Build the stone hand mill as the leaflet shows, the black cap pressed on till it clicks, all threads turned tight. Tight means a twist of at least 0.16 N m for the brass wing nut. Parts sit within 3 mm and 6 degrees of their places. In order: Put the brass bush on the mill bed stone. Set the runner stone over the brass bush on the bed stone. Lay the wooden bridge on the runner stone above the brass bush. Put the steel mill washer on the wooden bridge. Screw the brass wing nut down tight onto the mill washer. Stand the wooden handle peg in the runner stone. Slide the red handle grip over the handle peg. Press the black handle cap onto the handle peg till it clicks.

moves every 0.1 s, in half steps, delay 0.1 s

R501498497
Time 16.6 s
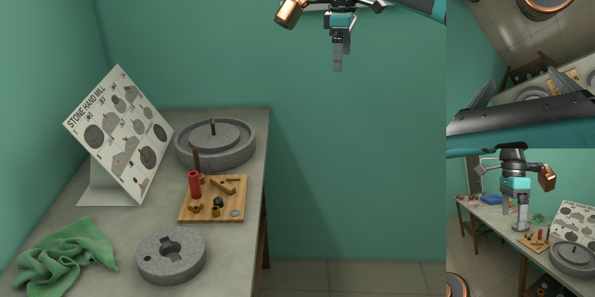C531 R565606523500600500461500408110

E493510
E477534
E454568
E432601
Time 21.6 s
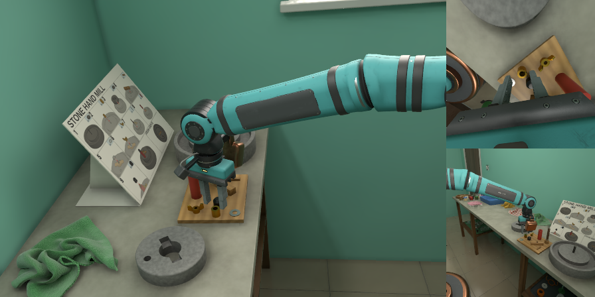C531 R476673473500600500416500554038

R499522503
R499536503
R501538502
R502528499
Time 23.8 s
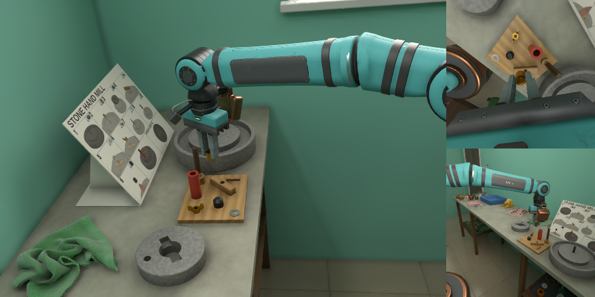C531 R476646500500600500427500568021

R501460681500528500500
R501476685500528500500
R500492685500528500500
R499506684503526500500
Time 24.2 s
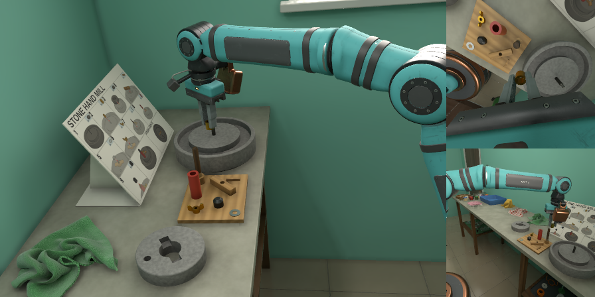C531 R475641528500600499438501578021

R499522674503522500500
R500534657503516500500
R502544616502510501500
R501546575
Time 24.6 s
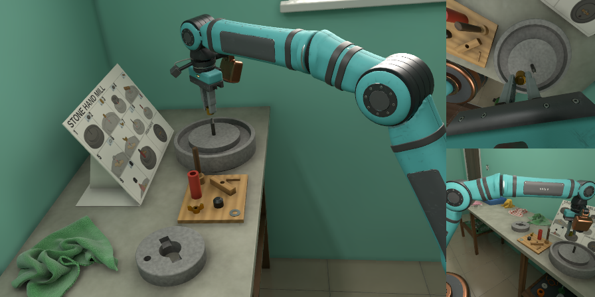C531 R475646553500600500446500584021

R501534536
hold
R502506504
hold
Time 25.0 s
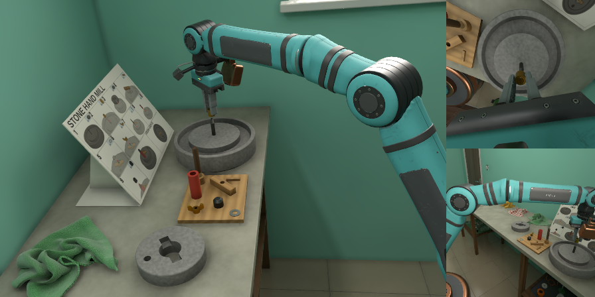C531 R475650558500600500446500584021

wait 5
R500496496
hold
hold
R499504497
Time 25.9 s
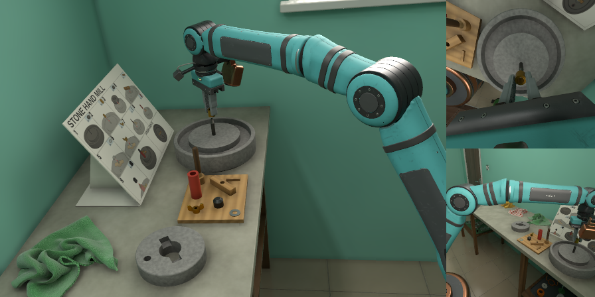C531 R475651558500600500446500584021

R498514499
R498526499
R501538498
R501556498
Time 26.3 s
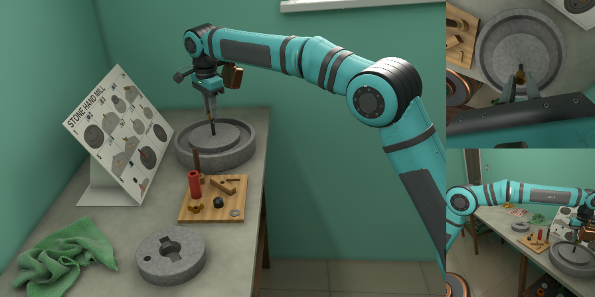C531 R475654558500600500446500584021

R501572498
R501572498
R502560497
R502534497
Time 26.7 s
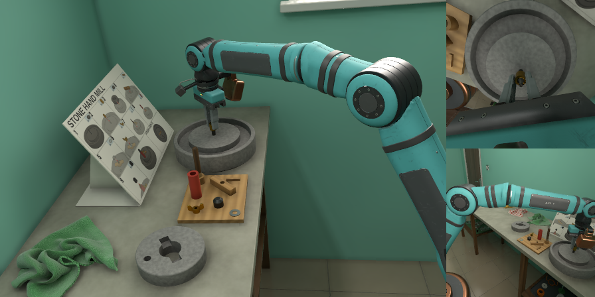C531 R475665558500600500446500584021

hold
hold
hold
R502498497498500499511
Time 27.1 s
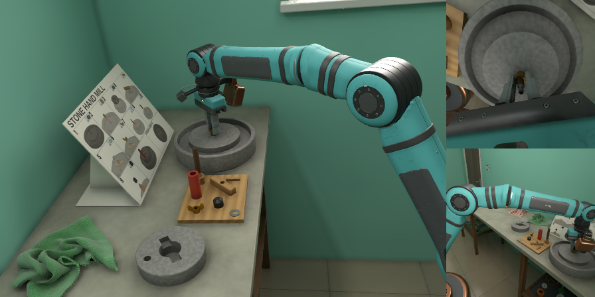C531 R475667558500600500446499584021

hold
hold
hold
hold
hold
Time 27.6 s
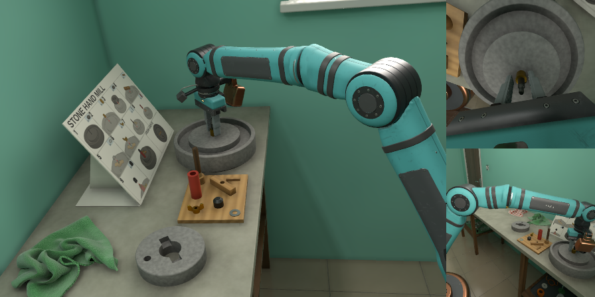C531 R475668558500600500446500584032

R501474498
R499448497
R499410490
R497384479500502500500
R492374460
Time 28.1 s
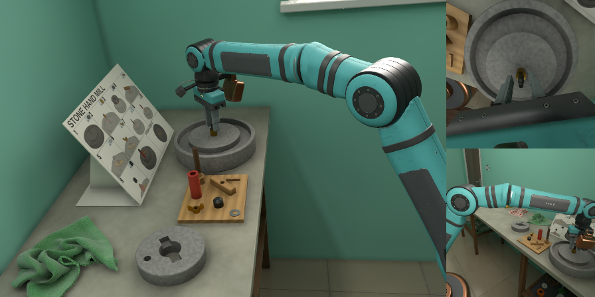C531 R475660558500600500446500584032

R491378440500502500528
R486394413500502500500
R480412391
R474434367502502501500
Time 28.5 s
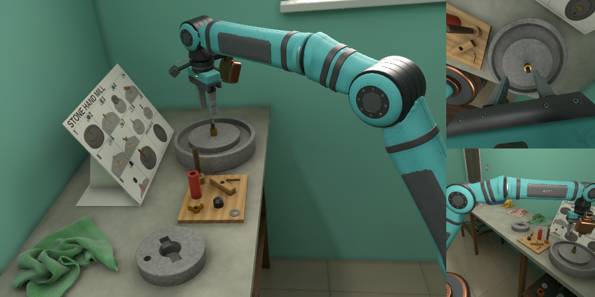C531 R473642549500600500448500585060

R471456348500504500500
R468478333
R467496326500504500500
R465512324500504500500
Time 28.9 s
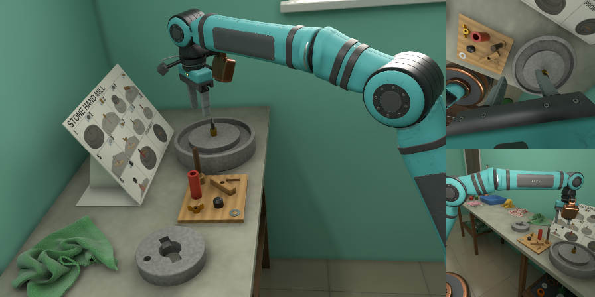C531 R468635526500600500449500586060

R467524323500504500500
R468534324
R468544327500504500500
R468552328499504502500
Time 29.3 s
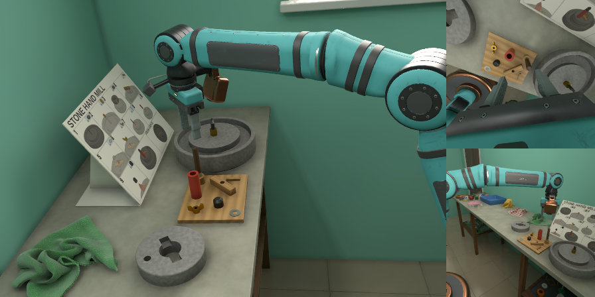C531 R463639499500600501451500587060

R469558331499504502500
R468564334497504501500
R468570337498504499500
R470576341
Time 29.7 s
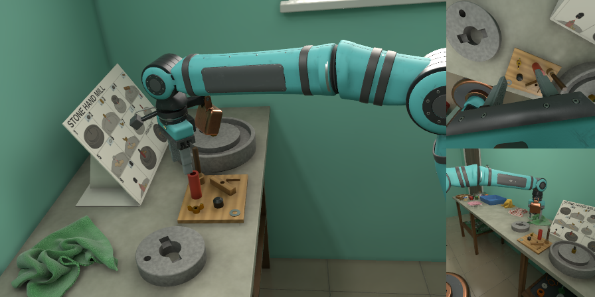C531 R458649473500600501453499588060

R471582345
R474584355499502502500
R476584373499502502500
R484576406
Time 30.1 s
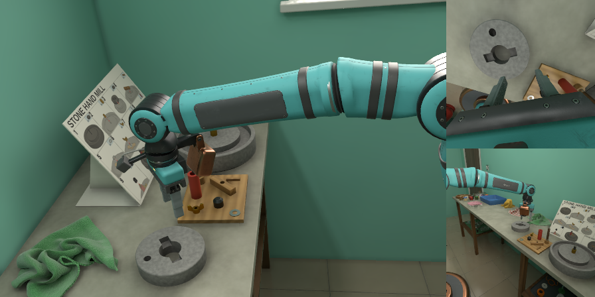C531 R453662449500600501454500589060

R491564439
R498542470
R500522487
hold
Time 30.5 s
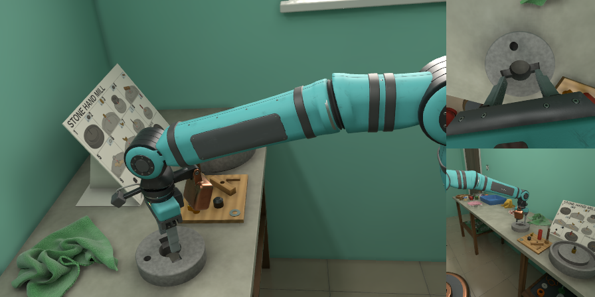C531 R451672439500600501455500589060

hold
hold
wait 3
R503498504
hold
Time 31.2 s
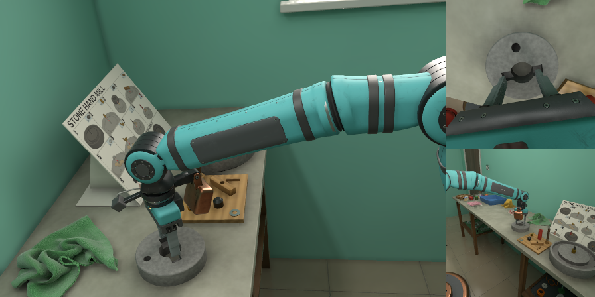C531 R451672439500600500455500589060

hold
hold
hold
R499508502
R499520502500502500500
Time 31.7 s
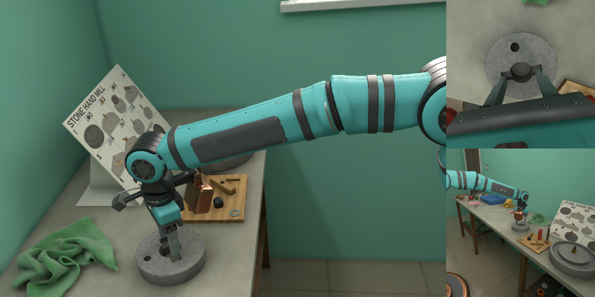C531 R451673439500600500455500589060

R498532504
R501534503
R502526501
R502514501500500500512
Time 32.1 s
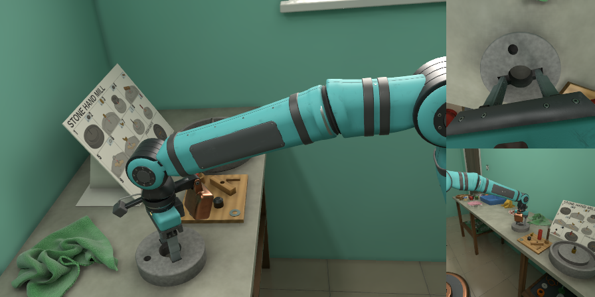C531 R451678440500600500455500589060

hold
hold
hold
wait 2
R503494499500500500540
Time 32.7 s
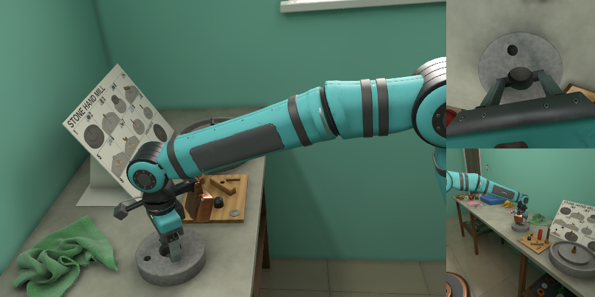C531 R451679440500600500455500589069

R503488499500500500540
R503480499500500500540
R503470504500500500540
R506454519500500500540
R511436541500496500540
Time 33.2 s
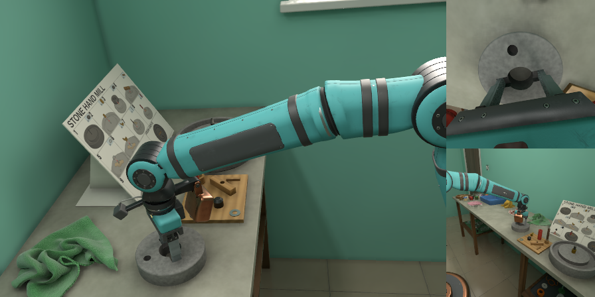C531 R451677440501600500455500589069

R516420571499484502540
R520408598499468502540
R525402615499452502540
R528400626500442500540
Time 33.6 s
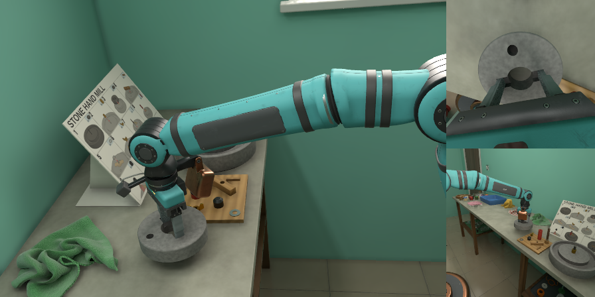C531 R453666453500600500444500583069

R528400628500430500540
R529402632502424501540
R530404633501416501540
R529406634501410502540
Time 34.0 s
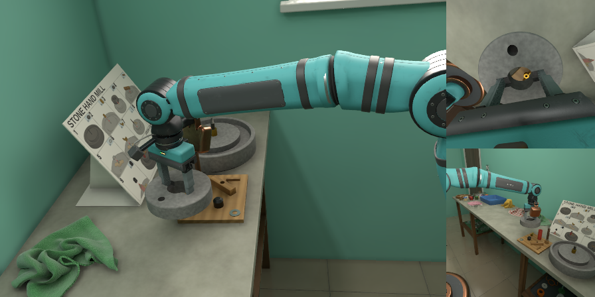C531 R457652473501600500416501554069

R530408635501406502540
R530410636500402500540
R531412637500400500540
R530416639500398502540
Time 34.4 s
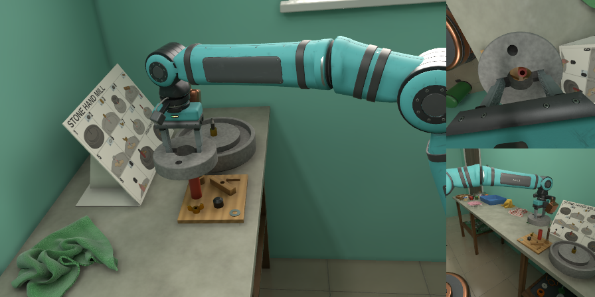C531 R462640494501600500400501505069

R531422641500398502540
R531426641500398502540
R533434646500400500540
R533440646502404501540
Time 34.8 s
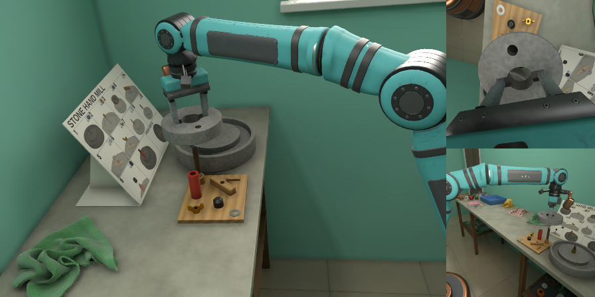C531 R466630516500600500413500451069

R533454649502408501540
R532466650502412501540
R533488644500418500540
R529512636500424500540
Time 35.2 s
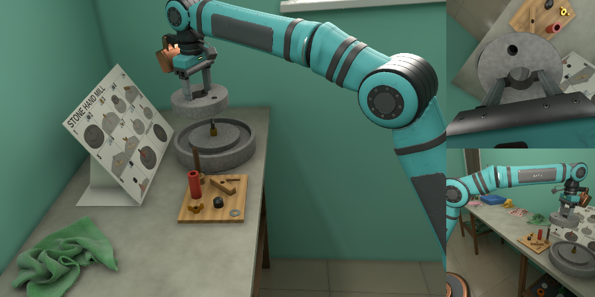C531 R471626539500600500447500415069

R526540613500436500540
R522562590500446500540
R515586561500456500540
R510600539500466500540
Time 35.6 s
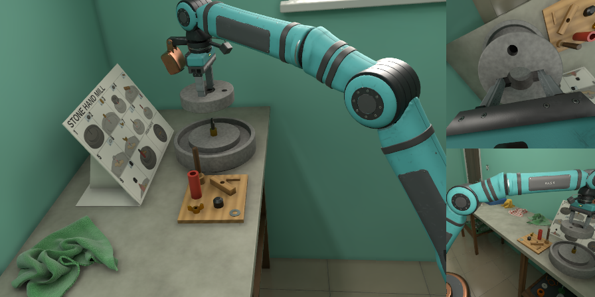C531 R474636556500600500477500403069

R505604519500478500540
R503596508500488500540
R504584499500496500540
R503574496500500500540
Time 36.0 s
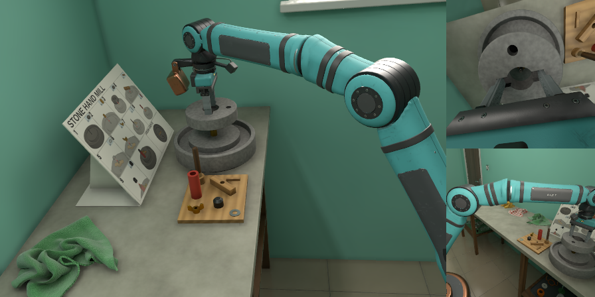C531 R475653559500600500487500401069

R501558496500500500540
R501540496500500500540
R499524496500500500540
R501514496500500500540
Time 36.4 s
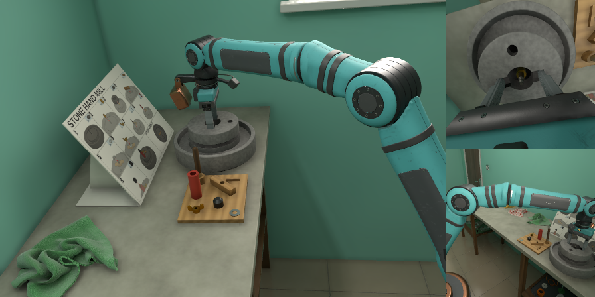C531 R475663559500600500487500401069

R502504498500500500540
R502498498500500500490
hold
hold
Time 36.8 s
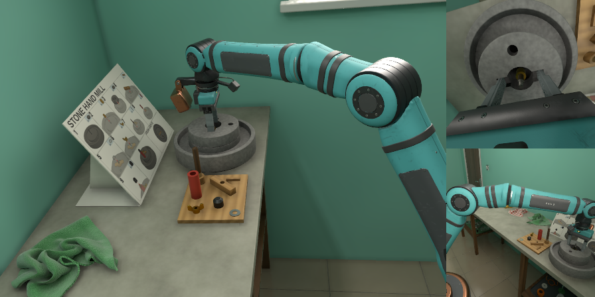C531 R475663558500600500487500401059

hold
hold
hold
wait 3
R499498494
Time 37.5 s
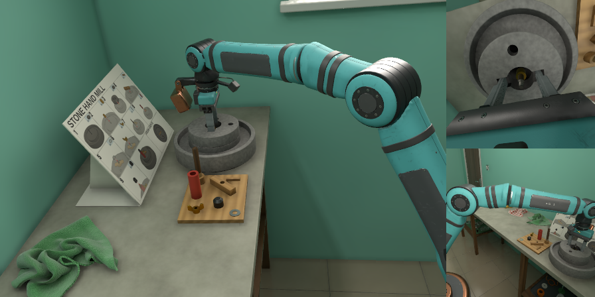C531 R475664559500600500487500401059

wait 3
R502496498
hold
hold
R502496498500500500512
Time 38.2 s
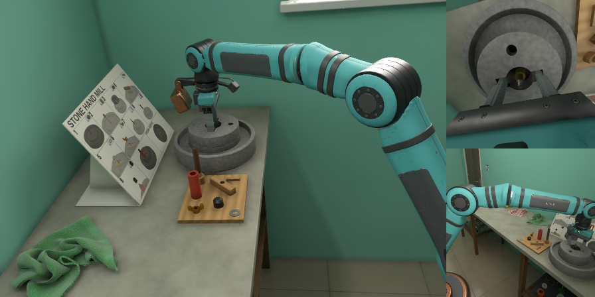C531 R475664558500600500487500401059

hold
hold
hold
R501496496500500500540
